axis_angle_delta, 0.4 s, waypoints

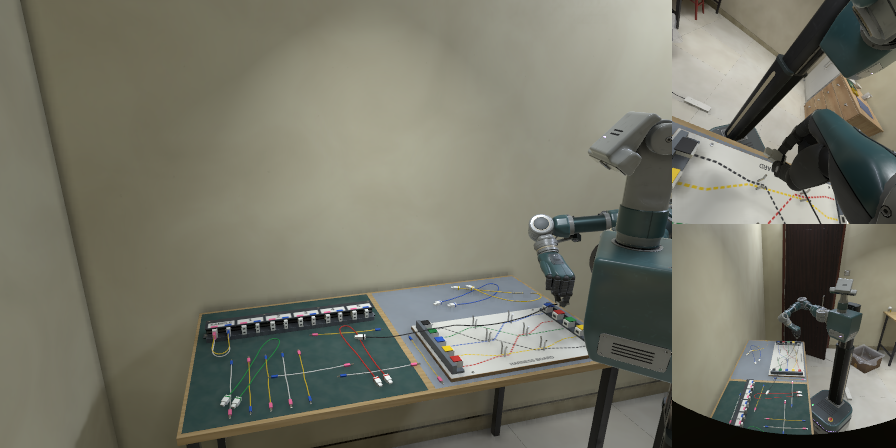R 187 -330 165, -8 11 -99, -60 79 13, 2, tips 15 35 124, 16 60 125, 6 45 62, -10 43 56, -22 42 51. Base. Camera 89 929 745, 55 -78 -29, -82 -57 -2

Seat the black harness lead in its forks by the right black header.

position: -4.7 -3.2 -7.9; rotation: -0.30 -0.23 0.93 7.9; gripper: 0.0; thumb: 0.2 1.8 -0.7; index: 0.4 -1.8 -0.8; middle: 0.0 0.0 0.0; ring: 0.0 0.0 0.0; little: 0.0 0.0 0.0
base: 0.0 0.0 0.0
